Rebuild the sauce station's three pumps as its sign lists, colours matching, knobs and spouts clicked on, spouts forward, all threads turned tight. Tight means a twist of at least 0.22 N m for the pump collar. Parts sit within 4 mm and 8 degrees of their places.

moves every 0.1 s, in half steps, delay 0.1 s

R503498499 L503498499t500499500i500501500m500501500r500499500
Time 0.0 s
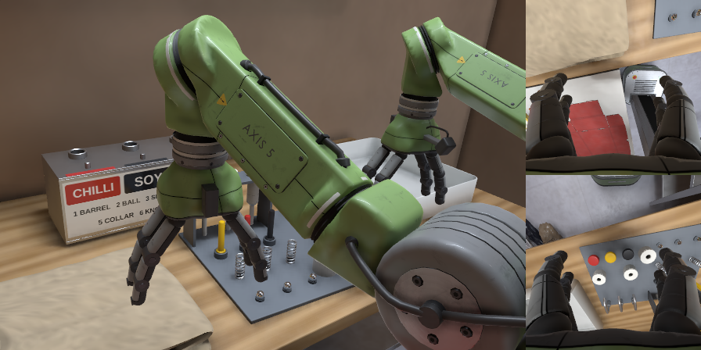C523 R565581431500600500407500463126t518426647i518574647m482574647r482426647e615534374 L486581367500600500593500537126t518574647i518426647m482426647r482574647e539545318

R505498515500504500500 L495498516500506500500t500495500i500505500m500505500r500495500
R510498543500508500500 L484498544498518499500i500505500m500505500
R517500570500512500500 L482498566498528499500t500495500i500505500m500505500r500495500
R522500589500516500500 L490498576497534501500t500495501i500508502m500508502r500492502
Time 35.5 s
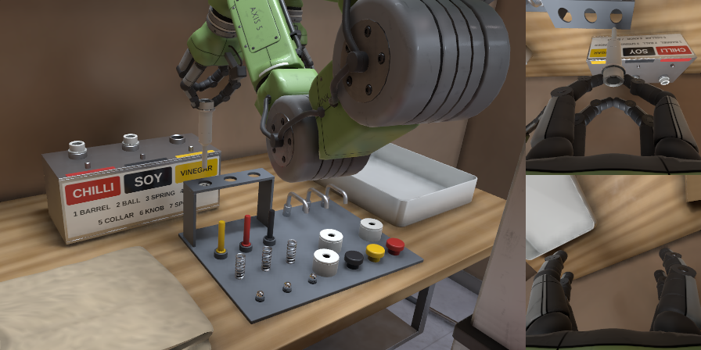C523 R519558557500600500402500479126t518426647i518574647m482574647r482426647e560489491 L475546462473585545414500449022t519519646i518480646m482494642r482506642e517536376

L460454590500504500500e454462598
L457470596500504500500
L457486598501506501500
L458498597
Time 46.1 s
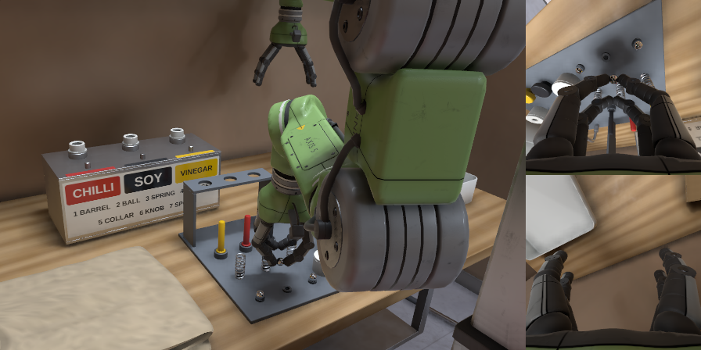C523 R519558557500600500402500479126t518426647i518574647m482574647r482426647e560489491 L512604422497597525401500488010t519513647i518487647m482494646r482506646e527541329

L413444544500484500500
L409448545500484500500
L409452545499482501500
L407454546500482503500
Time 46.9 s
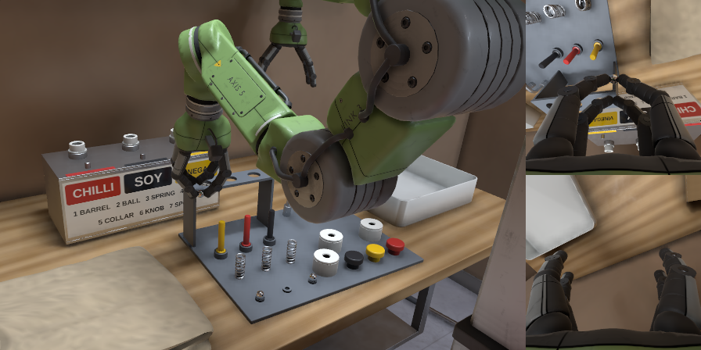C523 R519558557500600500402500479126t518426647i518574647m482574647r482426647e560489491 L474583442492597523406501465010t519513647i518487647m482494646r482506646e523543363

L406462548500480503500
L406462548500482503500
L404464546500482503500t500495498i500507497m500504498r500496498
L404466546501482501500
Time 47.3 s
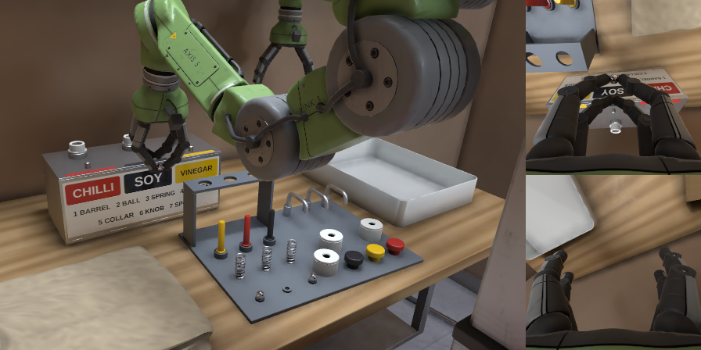C523 R519558557500600500402500479126t518426647i518574647m482574647r482426647e560489491 L454576452489597521412500452010t519513647i518487647m482494646r482506646e510539380

L403470547501482501500
L404470549501482501500
L404474549501482501500
L404478549501482501500
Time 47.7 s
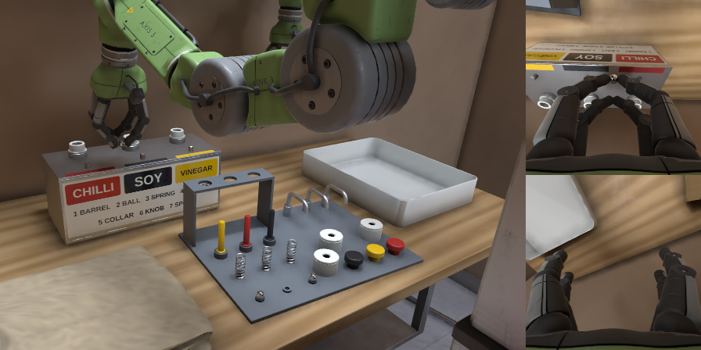C523 R519558557500600500402500479126t518426647i518574647m482574647r482426647e560489491 L433570462486597519419500441010t519513647i518487647m482494646r482506646e495531394

L404486549500484503500
L411494545501486504500
L432508535503490503500
L458520522503494503500
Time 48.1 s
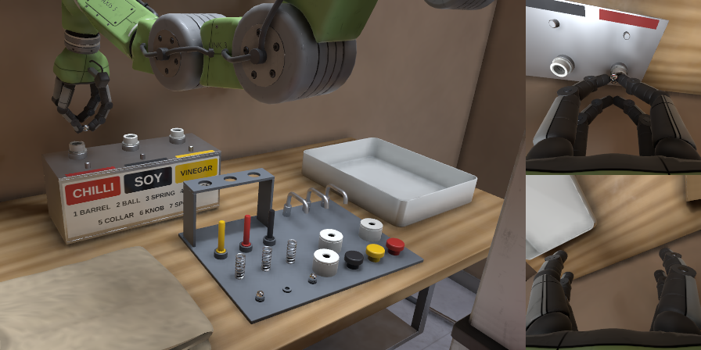C523 R519558557500600500402500479126t518426647i518574647m482574647r482426647e560489491 L415567471484597517425500433010t519513647i518487647m482494646r482506646e480521406

L482516510
L499506501
Lt500496498i500506498
L506502497
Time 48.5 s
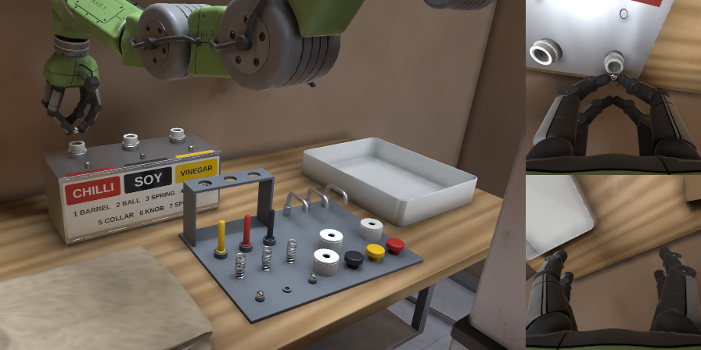C523 R519558557500600500402500479126t518426647i518574647m482574647r482426647e560489491 L409570474483597518427500431010t519513647i518487647m482494646r482506646e475518409

hold
Le493512507
Le493510507
L501498499500498500500
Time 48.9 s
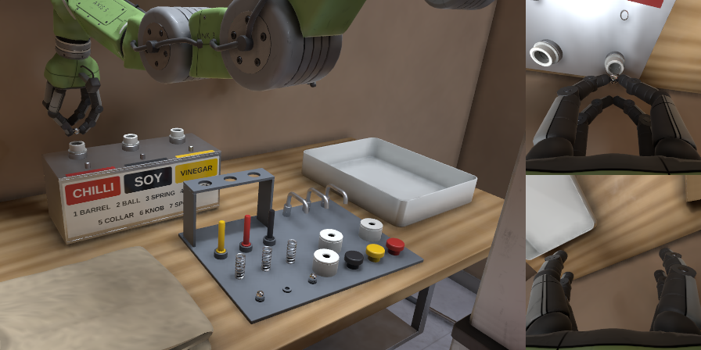C523 R519558557500600500402500479126t518426647i518574647m482574647r482426647e560489491 L409570474483597518427500431010t519513647i518487647m482494646r482506646e476519409

L501502499
L501512501500500500500
L501518501
L501516499
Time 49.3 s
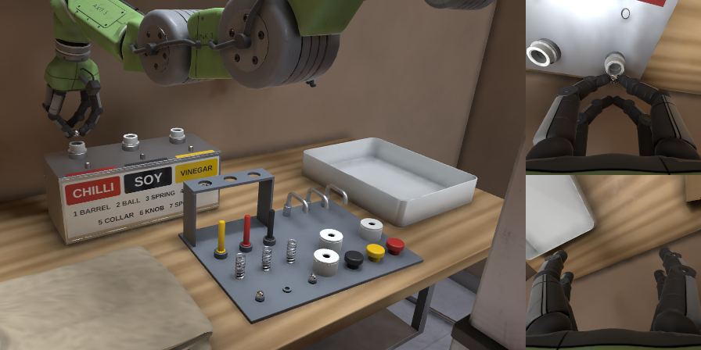C523 R519558557500600500402500479126t518426647i518574647m482574647r482426647e560489491 L409572474483597518428500431010t519513647i518487647m482494646r482506646e475520409

L501510499
hold
hold
L503500497t500497499i500504499m500503499r500497499
L503498497t500499500i500501500m500501500r500499500
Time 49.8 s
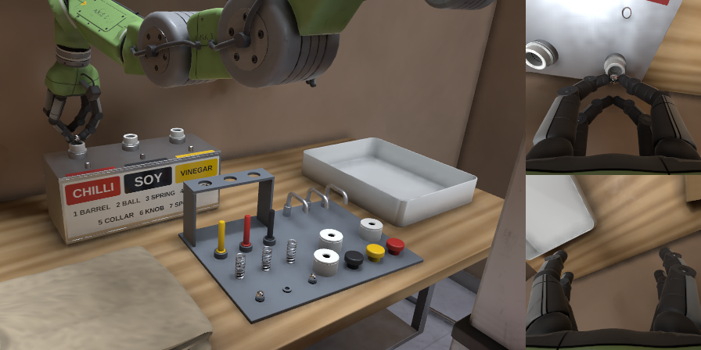C523 R519558557500600500402500479126t518426647i518574647m482574647r482426647e560489491 L409574474483597518428500431010t519513647i518487647m482494646r482506646e475520409

Lt500501500i500499500m500499500r500501500
Lt500501500i500499500m500499500r500501500
Lt500502500i500498500m500498500r500502500
Lt500503500i500498500m500497500r500503500
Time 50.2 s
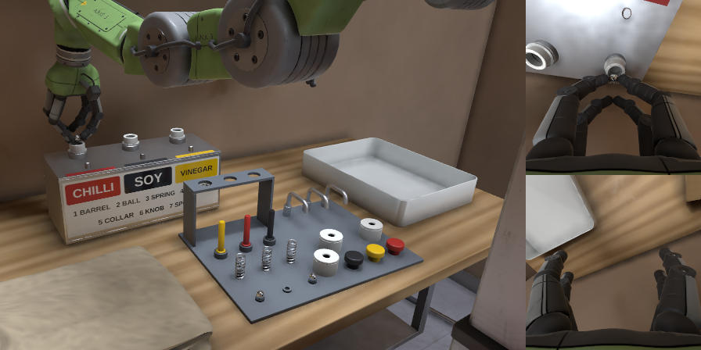C523 R519558557500600500402500479126t518426647i518574647m482574647r482426647e560489491 L409574474483597518428500431012t519514647i518486647m482492646r482508646e475520409

Lt500507500i500495500m500492500r500508500
Lt500507500i500494500m500488500r500512500
Lt500504500
Lt500501500
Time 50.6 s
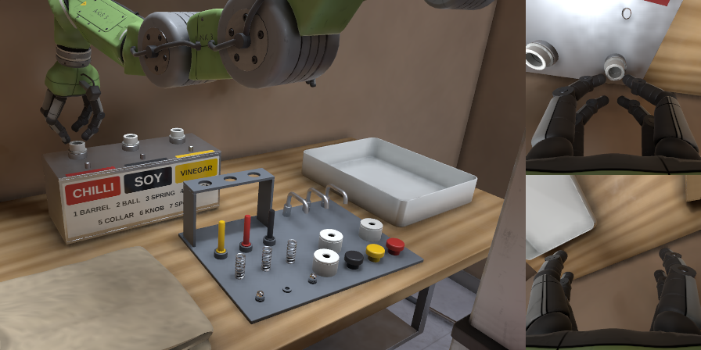C523 R519558557500600500402500479126t518426647i518574647m482574647r482426647e560489491 L409574474483597518428500431023t519520647i518482647m482486646r482514646e475521409

L503496497
hold
L503496497
hold
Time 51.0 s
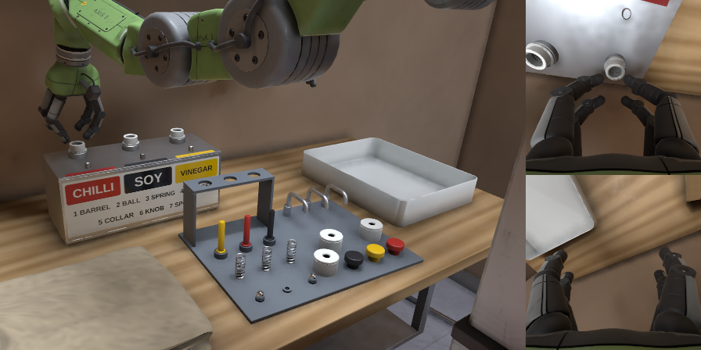C523 R519558557500600500402500479126t518426647i518574647m482574647r482426647e560489491 L409574474483597518428500431027t519521647i518479647m482480646r482520646e476521409

hold
hold
L503474497
L506454495500498500500
L518452487500494500500
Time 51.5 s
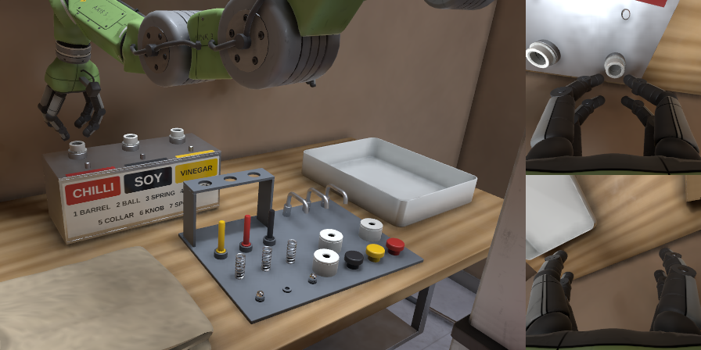C523 R519558557500600500402500479126t518426647i518574647m482574647r482426647e560489491 L409570474483597518428500431027t519521647i518479647m482479646r482521646e476520409

L537470475500490500500
L560488459500486500500e544536471
L578500446500482500500e556550460
L588510437499476499500e566554451
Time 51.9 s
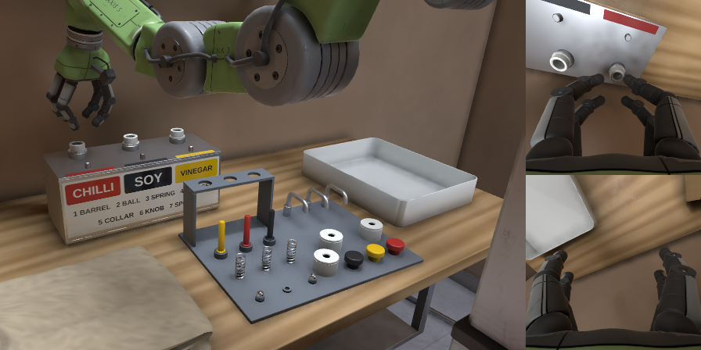C523 R519558557500600500402500479126t518426647i518574647m482574647r482426647e560489491 L418566468481597517433500425027t519521647i518479647m482479646r482521646e481523405

L590516435499474499500e568546450
L591524437499474499500
L590528438499472499500
L591532437499472499500
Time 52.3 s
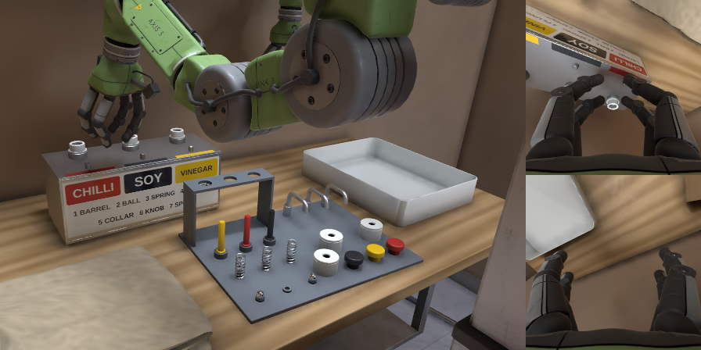C523 R519558557500600500402500479126t518426647i518574647m482574647r482426647e560488491 L436569455478597513448500415027t519521647i518479647m482479646r482521646e496533394

L590532435499472499500
L587534435499470499500
L588534437500470497500
L588536437500470497500
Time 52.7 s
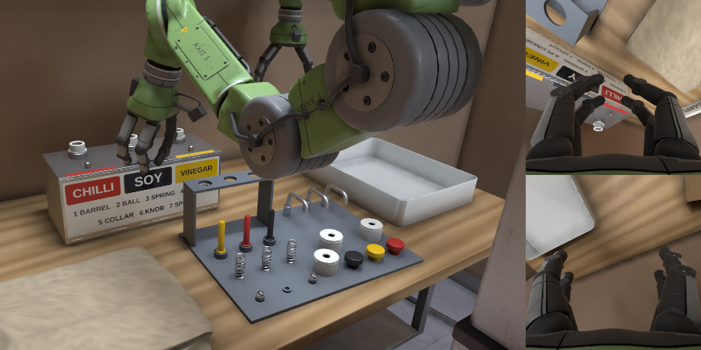C523 R519558557500600500402500479126t518426647i518574647m482574647r482426647e560488491 L454575442476597508467500406027t519521647i518479647m482479646r482521646e511539379

L588538437499470499500
L587540438499470499500
L585542439499470499500
L584544438499472499500
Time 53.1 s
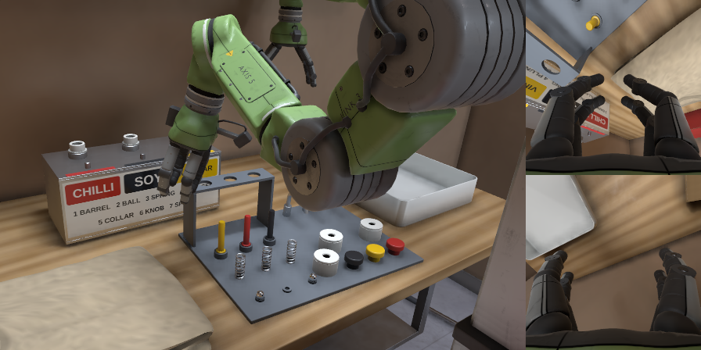C523 R519558557500600500402500479126t518426647i518574647m482574647r482426647e560488491 L472583429475597503488500401027t519521647i518479647m482479646r482521646e523540363

L582546439499474499500
L584548441501474499500
L582550442501474499500
L578554443499476499500
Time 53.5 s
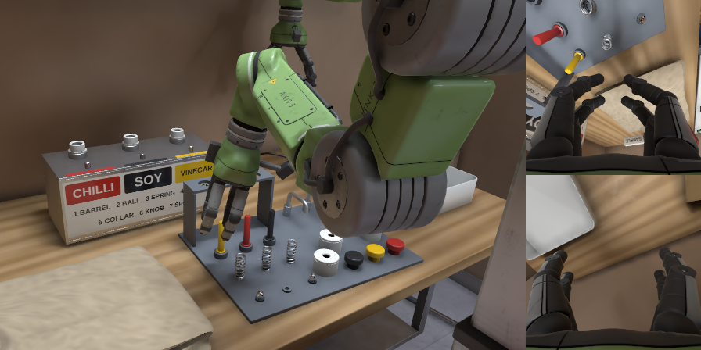C523 R519558557500600500402500479126t518426647i518574647m482574647r482426647e560488491 L487592419475597499505500400027t519521647i518479647m482479646r482521646e528538346

L571556447499478499500
L553554460499482499500
L534548475501488499500
L518528490501494499500
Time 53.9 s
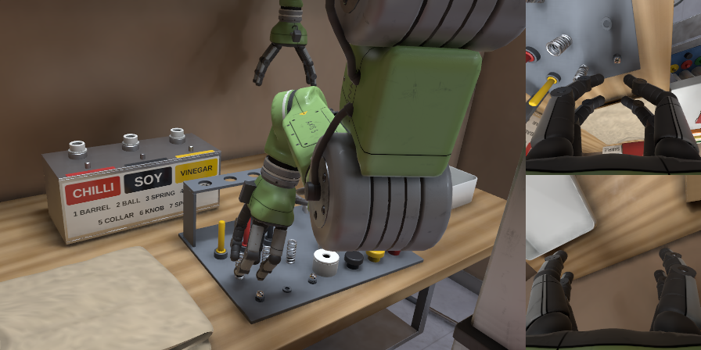C523 R519558557500600500402500479126t518426647i518574647m482574647r482426647e560488491 L502604408475597494521500402027t519521647i518479647m482479646r482521646e525536335

hold
hold
L501500499
L501502499
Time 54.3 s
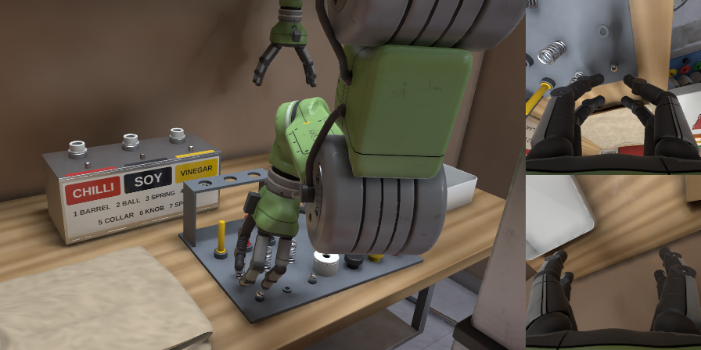C523 R519558557500600500402500479126t518426647i518574647m482574647r482426647e560488491 L503607407476597494523500403027t519521647i518479647m482479646r482521646e524536334

L500518497
L499534499t500497500i500504499m500502500r500498500
L499540499t500495500i500506499m500505500r500495500
L500536500t500495500
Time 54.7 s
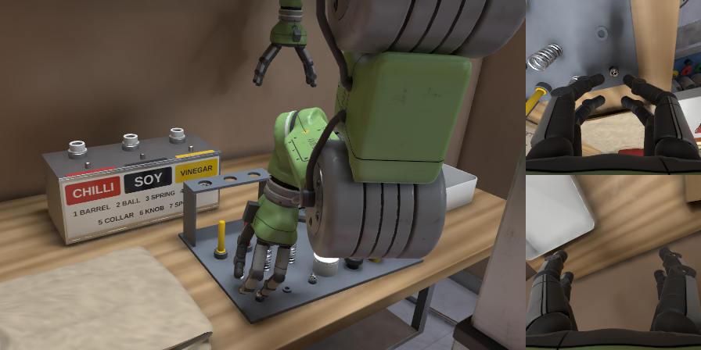C523 R519558557500600500402500479126t518426647i518574647m482574647r482426647e560488491 L503610407476597494523500403026t519521647i518479647m482480646r482520646e524537334

L501522499t500495500i500505500m500505500r500495500
Lt500495500i500504500m500505500r500495500e503528500
Lt500495500i500504500m500505500r500495500
Lt500499500i500505500m500505500r500495500
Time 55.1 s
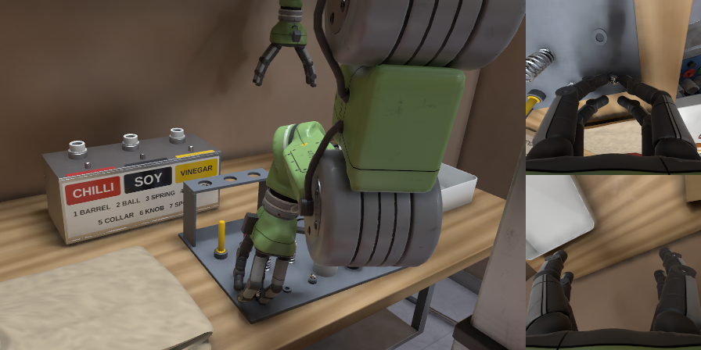C523 R519558557500600500402500479126t518426647i518574647m482574647r482426647e560488491 L503615407476597494523500403012t519514647i518486647m482486647r482514647e524540335

Li500501500m500505500r500495500e503514503
Li500500499m500505500r500495500
Lt500500499i500499499m500505500r500495500
Lt500498500i500501500m500503500r500497500
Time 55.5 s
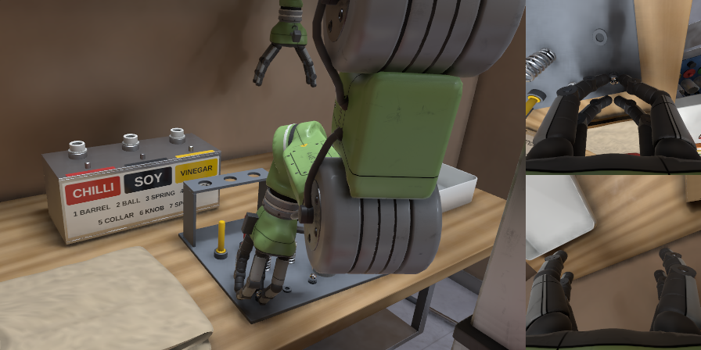C523 R519558557500600500402500479126t518426647i518574647m482574647r482426647e560488491 L503615407476597494523500403012t519514647i518486647m482492647r482508647e524541334

Lt500494498i500507498m500504498r500496498
Lt500491497i500512496m500509495r500491495
Lt500490495i500515494m500512493r500488493
Lm500511494r500489494
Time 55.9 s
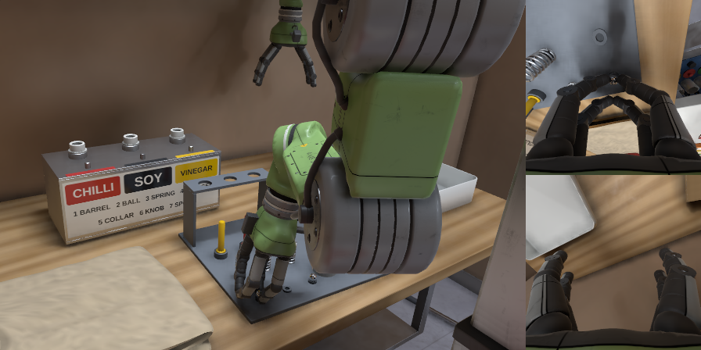C523 R519558557500600500402500479126t518426647i518574647m482574647r482426647e560488491 L503615407476597494523500403010t519513647i518487647m482494646r482506646e524541334

L500500500t500490496m500511495r500489495
L500502500i500515494
hold
hold
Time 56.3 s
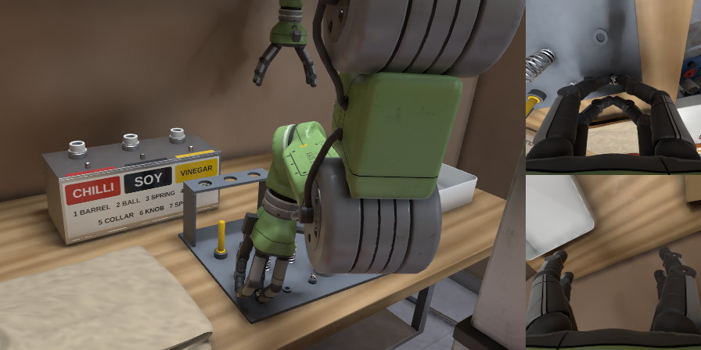C523 R519558557500600500402500479126t518426647i518574647m482574647r482426647e560488491 L503616407476597494523500403009t519513646i518488646m482494645r482506645e524541335

L500476500t500491497i500513495m500510496r500490496
L497450503500498500500t500492497i500511496m500508496r500492496
L484438515t500493497i500510496m500507497r500493497
L470440530t500494498i500509497m500506498r500494498
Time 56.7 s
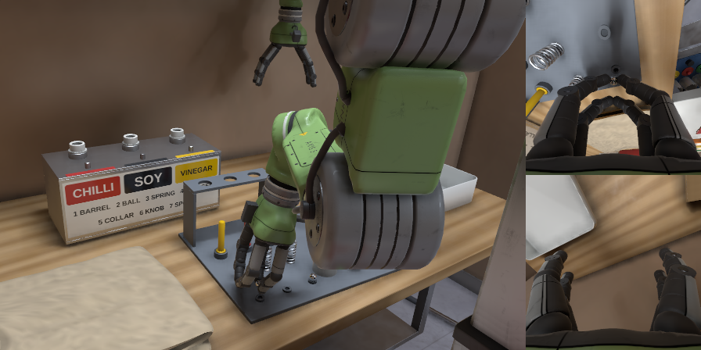C523 R519558557500600500402500479126t518426647i518574647m482574647r482426647e560488491 L502609408476597494523500403009t519513647i518488647m482494646r482506646e524540334

L455438549r500495498
L443436562i500508497m500505498
L437440570499498501500t500494498
L434444573t500495498r500495498
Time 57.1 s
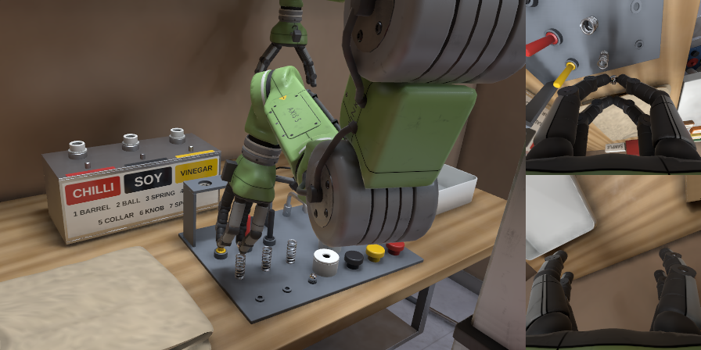C523 R519558557500600500402500479126t518426647i518574647m482574647r482426647e560488491 L492596419476597494524500403010t519513647i518487647m482494646r482506646e526540345

L431448573500498500500
L433452572i500507497m500504498
L431452573501498501500
L431454573501498501500r500496498
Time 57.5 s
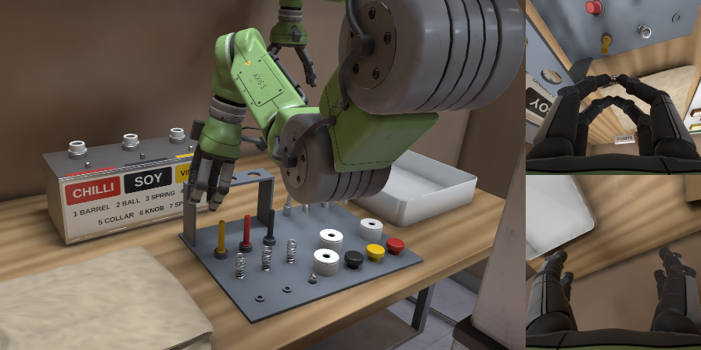C523 R519558557500600500402500479126t518426647i518574647m482574647r482426647e560488491 L478586434477597493525499403010t519513647i518487647m482494646r482506646e522540365

L430456574501498501500
L431458576501498501500
L431460576501498501500
L431462576
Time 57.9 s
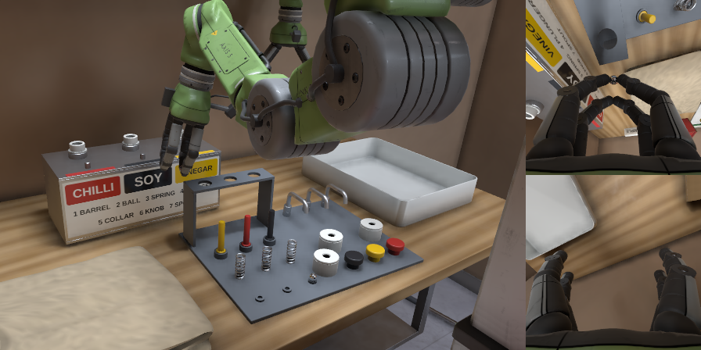C523 R519558557500600500402500479126t518426647i518574647m482574647r482426647e560488491 L465578448477597493527499404010t519513647i518487647m482494646r482506646e512535385

L430464577501498501500
L430466577
L428470578
L428474578
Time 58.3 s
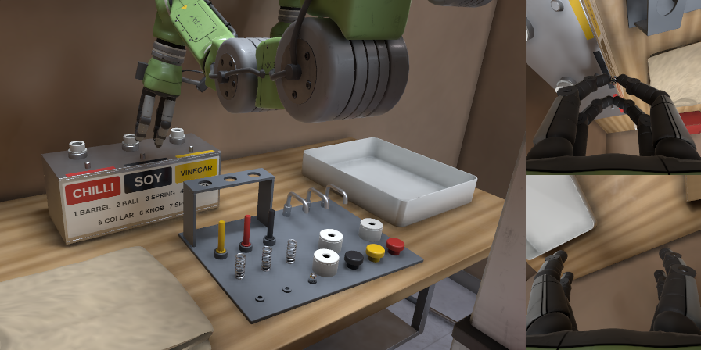C523 R519558557500600500402500479126t518426647i518574647m482574647r482426647e560488491 L450571465477597492528499404010t519513647i518487647m482494646r482506646e501527403

L430482577503498500500
L435492572
L451508553503500503500
L470520532
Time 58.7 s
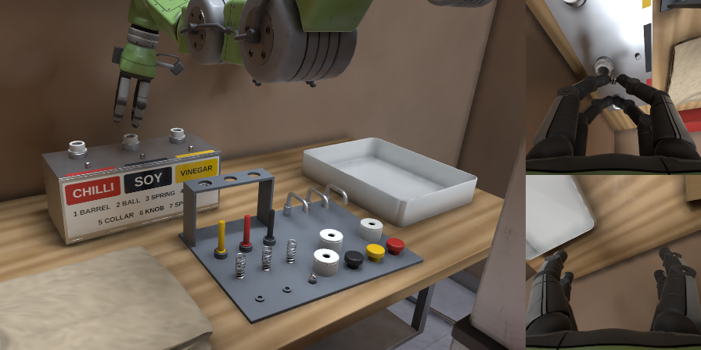C523 R519558558500600500402500479126t518426647i518574647m482574647r482426647e560488491 L435567481478597492529499404010t519513647i518487647m482494646r482506646e489514420

L489516512
L500506503
hold
hold
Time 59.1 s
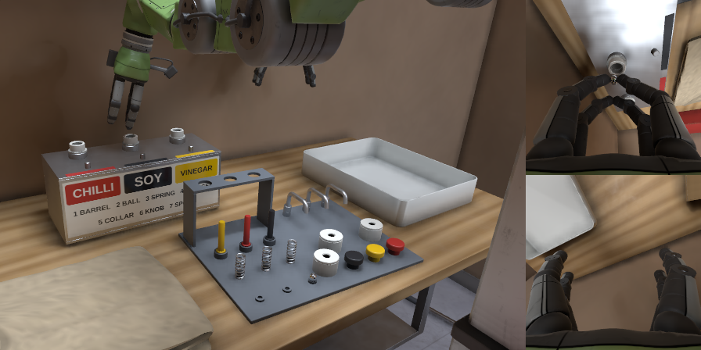C523 R519558558500600500402500479126t518426647i518574647m482574647r482426647e560488491 L430570486477597492529499404010t519513647i518487647m482494646r482506646e486511424

hold
hold
L503510494
L503518492
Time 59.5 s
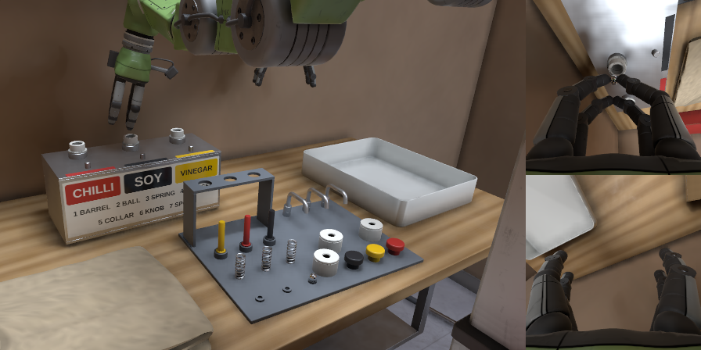C523 R519558557500600500402500479126t518426647i518574647m482574647r482426647e560488491 L430570486476597493529500404010t519513647i518487647m482494646r482506646e486512424

L503520489
L502514493
L502508496
hold
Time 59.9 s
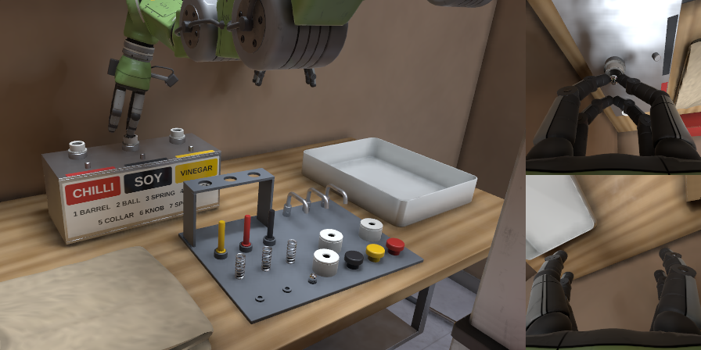C523 R519558557500600500402500479126t518426647i518574647m482574647r482426647e560488491 L431574485476597493529500404010t519513647i518487647m482494646r482506646e486514423

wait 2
Lt500498499i500504499m500502499r500498499
L503500497t500499500i500500501m500501500r500499500
Lt500501500i500499500m500499500r500501500
Lt500502500i500498500m500498500r500502500
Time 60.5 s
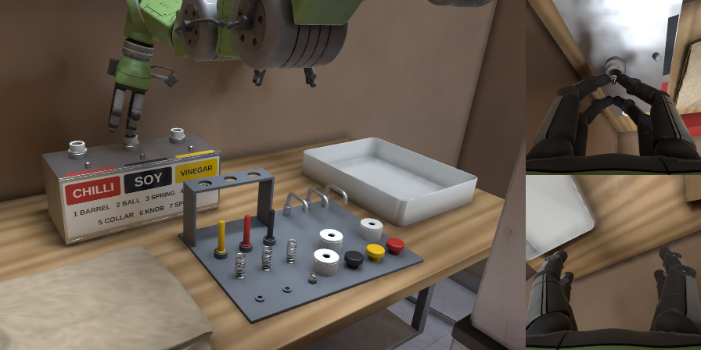C523 R519558557500600500402500479126t518426647i518574647m482574647r482426647e560488491 L431574485476597493529500404011t519513647i518487647m482493646r482507646e486514423

L502500496t500503500i500498499m500497500r500503500
Lt500504500i500497499m500497500r500503500
Lt500510500i500492500m500488500r500512500
Lt500511500i500495500
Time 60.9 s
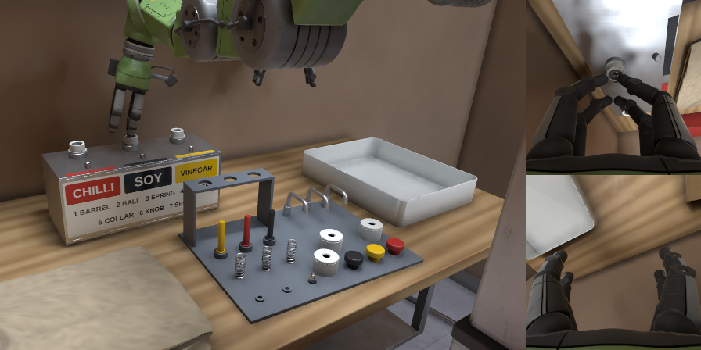C523 R519558557500600500402500479126t518426647i518574647m482574647r482426647e560488491 L431574485476597493529500404015t518515646i518484647m482491646r482509646e486514423

Lt500504500
Lt500499500
L502496496t500497500
L502494496m500499500
